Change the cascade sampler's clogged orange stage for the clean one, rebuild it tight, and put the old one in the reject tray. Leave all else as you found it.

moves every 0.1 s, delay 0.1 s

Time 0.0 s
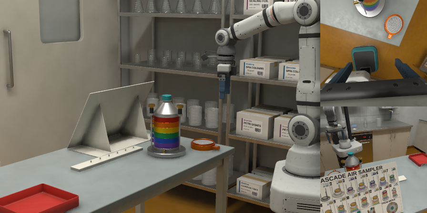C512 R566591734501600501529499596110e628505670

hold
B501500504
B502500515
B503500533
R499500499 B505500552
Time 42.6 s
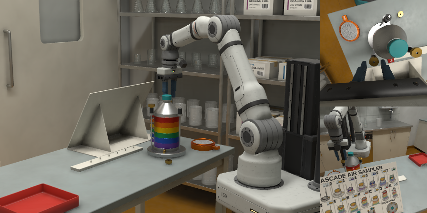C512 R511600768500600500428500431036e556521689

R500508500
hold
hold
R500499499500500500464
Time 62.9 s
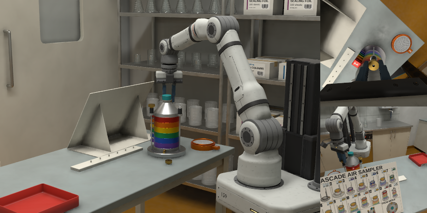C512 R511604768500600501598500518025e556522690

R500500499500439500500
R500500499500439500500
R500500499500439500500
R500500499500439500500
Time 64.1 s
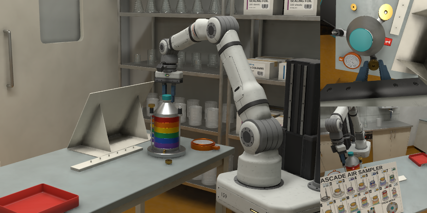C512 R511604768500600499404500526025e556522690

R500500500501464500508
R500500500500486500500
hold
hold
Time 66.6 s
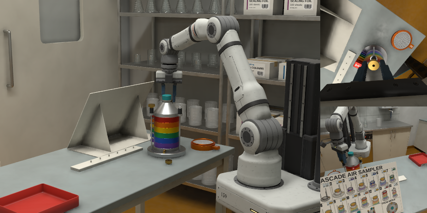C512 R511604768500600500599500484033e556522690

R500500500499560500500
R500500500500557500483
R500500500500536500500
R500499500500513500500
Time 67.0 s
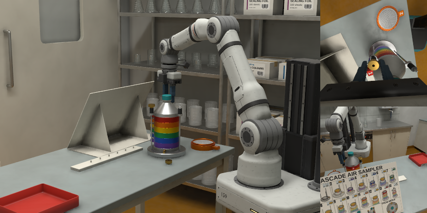C512 R511603768500600500555500416033e556522690

R500500500
hold
R500500500500500500500
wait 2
R500500500500475500500
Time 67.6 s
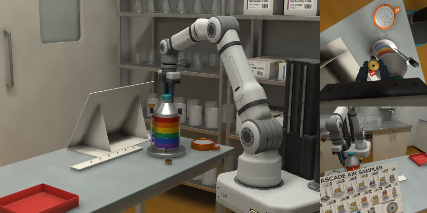C512 R510603768500600500551500414026e556522690

R500499500500451500500
R500499500501440500500
R500499500501440500500
R500499500501439500500
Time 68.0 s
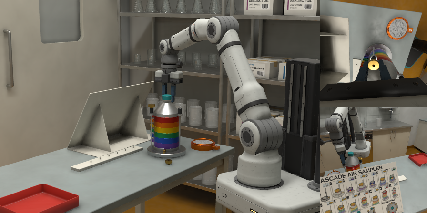C512 R511603768500600500594500465026e556522690

R500499500501439501500
R500499500500439501500
R500499500500440500500
R500499500501440501500
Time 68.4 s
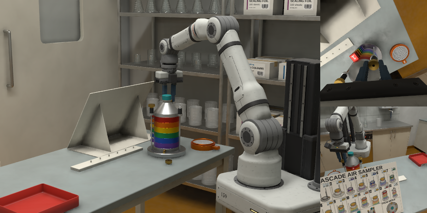C512 R511603768500600500586500551026e556522690

R500499500500439501500
R500498500500439500500
R500498500501439500500
R500498500501439501500
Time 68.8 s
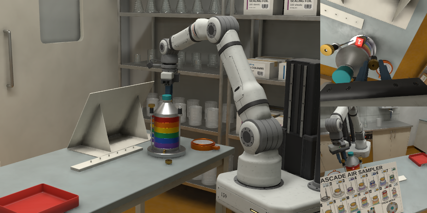C512 R511603768500600500514500599026e556522690

R499498499500440500500
R499498499501440500500
R500498499501439501500
R500498499500439501500
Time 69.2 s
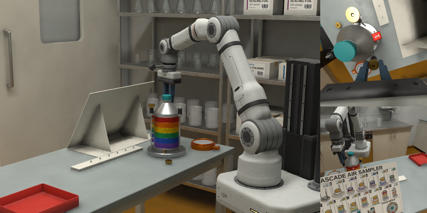C512 R511603768500600500432500573026e556522690

R500498499501439501500
R500498500501439501500
R500499500500444500500
R500500500500464500500
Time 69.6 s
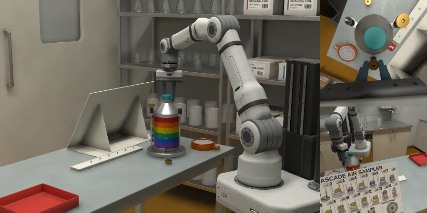C512 R511603768500600500400500493026e556522690

hold
R500500499500498500500
R500500500
R500498500
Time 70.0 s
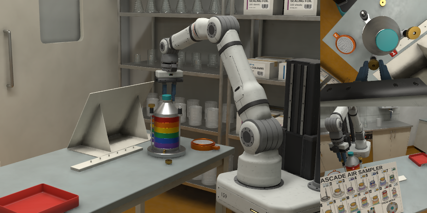C512 R511603768500600500404500472026e556522690

R500488499
R501477496500503500500
R506466483500514500500
R511462468500526500500
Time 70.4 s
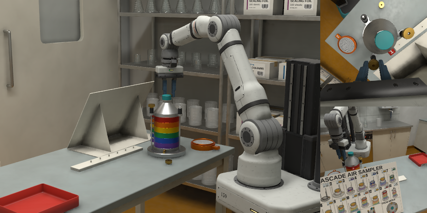C512 R511596767500600500403500476026e557521688

R513468454500539500500
R511482446499548499500
R505504444498552499500
R500522445499552500500
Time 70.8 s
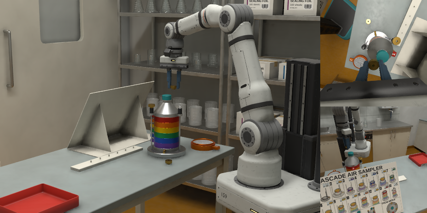C512 R516586747500600501407500536026e565511672

R496537451499549500500
R493544458499544500500
R490549463499540500500
R490550464499538500500
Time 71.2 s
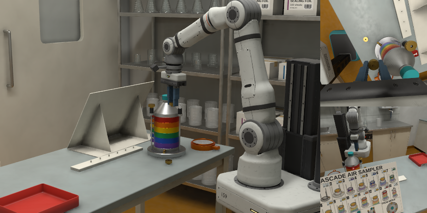C512 R513602727500600500450500587026e568508661

R490550464499538500500
R490550464499538500500
R490550464500538500500
R490550465500537500500
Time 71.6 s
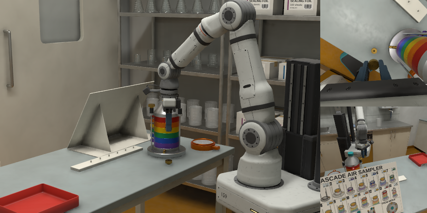C512 R509624712500600500504500600026e564509661

R491550467499535500500
R492550472499531500500
R495545482500520500500
R498537492500509500500
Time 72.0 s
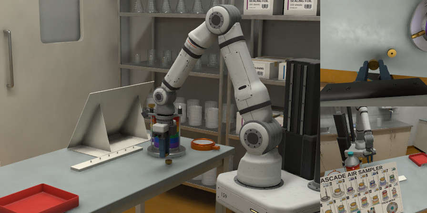C512 R505645699501600500549500587026e553512664

R500525499
R501515501
R500506500
hold
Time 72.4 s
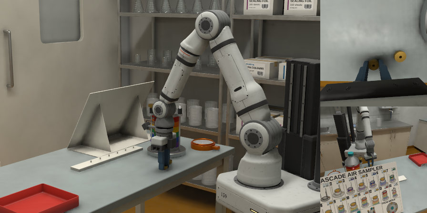C512 R505655698500600500553500585026e545517669

hold
R500500500
hold
hold
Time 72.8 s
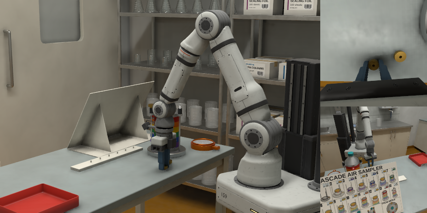C512 R505655698500600500553500585026e545517669

hold
R500500500500500500510
hold
hold
hold
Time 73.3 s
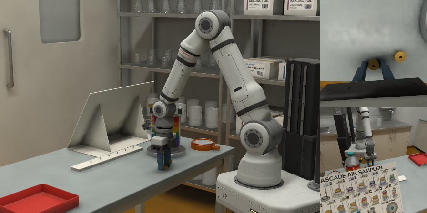C512 R505655698500600500553500585036e545517669

R500496500
R500487500
R498475502500506500500
R495463508500519500500
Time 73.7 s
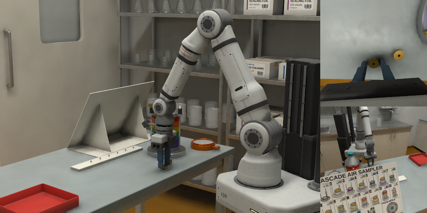C512 R505651698500600500553500585036e547516668

R491456514500533500504
R488457520500545500500
R486460523500553500500
R486461524499556500500
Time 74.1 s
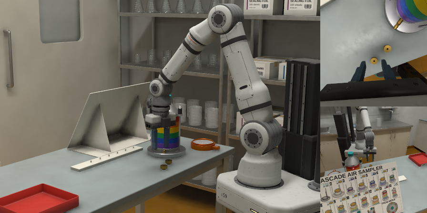C512 R501633705500600500589500546040e555511663

R486461523499556500500
R486462523500555500500
R486463525500555500500
R488464526500556500500
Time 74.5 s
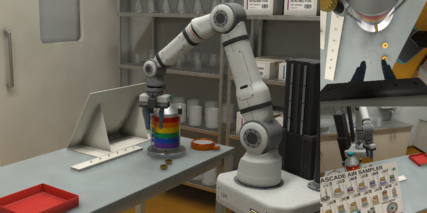C512 R495617715500600500594500466040e557511663

R489466526500556499500
R491469527500555499500
R493472529500555500500
R496476531500556500500
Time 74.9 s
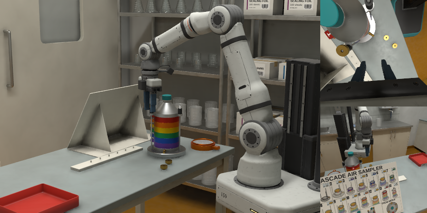C512 R491603726501600500539500408040e556512667

R500480534500555500500
R504486536500553500500
R506493533500546500500
R505504522500531500500
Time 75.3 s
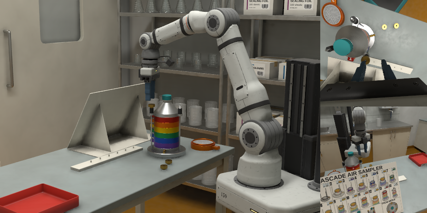C512 R491595741500600500462500408040e553515673

R503509511500516500500
R502506504501506500500
hold
hold
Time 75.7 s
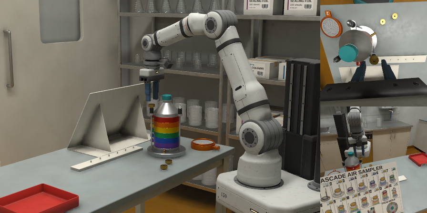C512 R493597745500600500442500418040e552517677

hold
R500508499500500500496
R500514498
R500517499
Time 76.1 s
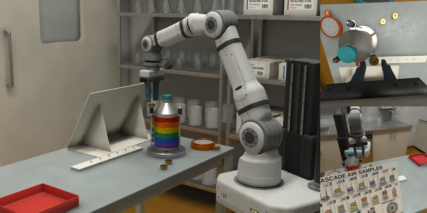C512 R493599745500600500442500418040e552517677

R499514500
R500509500
hold
hold
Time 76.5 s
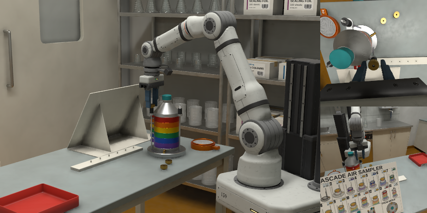C512 R492604745500600500443500418036e551518678

R500500500500500500464
hold
hold
hold
hold
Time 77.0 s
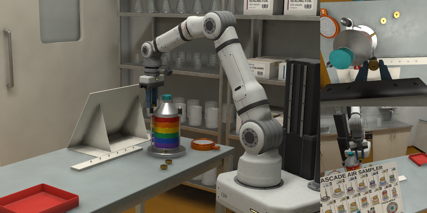C512 R493604745500600500443500418027e551518678

hold
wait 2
R500499500500475500500
R500499500500450500500
R500499500500440500500
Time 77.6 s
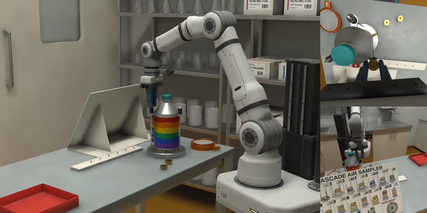C512 R493604745500600500464500407026e551518678

R500500500500440500500
R500500499500439501500
R500500499500438501500
R500499499500439500500
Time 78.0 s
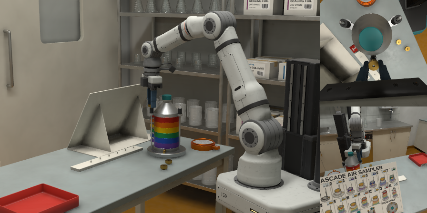C512 R493604745500600500549500413024e551518678

R500499499501439500500
R500499499501439501500
R500499499500439501500
R500499499500439501500
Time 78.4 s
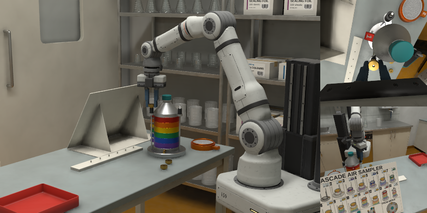C512 R492604745500600500599500484024e551518678

R500500499500439501500
R500500499500439501500
R501499499500440501500
R501499499500440501500
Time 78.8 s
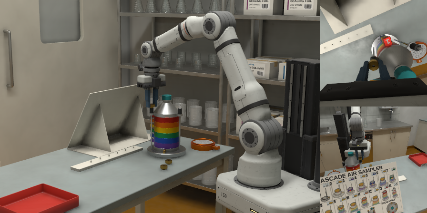C512 R492604745501600500574500567024e551518678

R501499499500439501500
R501500499500439501500
R501500499500439501500
R501500499500439500500
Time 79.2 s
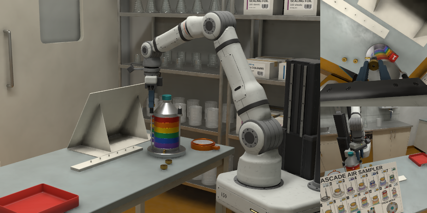C512 R492604745500600500495500600024e551518678

R501500499500440500500
R501499500500440501500
R501499500501439501500
R501499500501439501500
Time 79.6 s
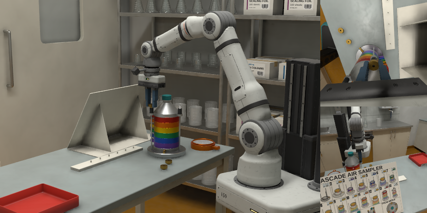C512 R492604745500600500419500559024e551518678

R501499500501439501500
R500499500501439501500
R500500500500444501510
R500500500500464501509
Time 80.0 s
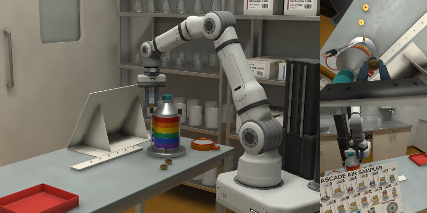C512 R492604745501600500403501474024e551518678

hold
hold
hold
R500499500500500500500
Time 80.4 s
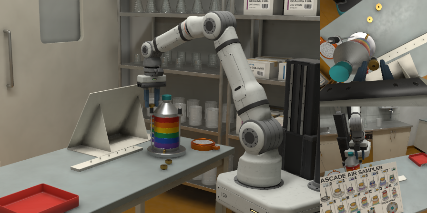C512 R492604745500600500411500454033e551518678

hold
hold
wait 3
R500500500500525500500
R500500500500550500500
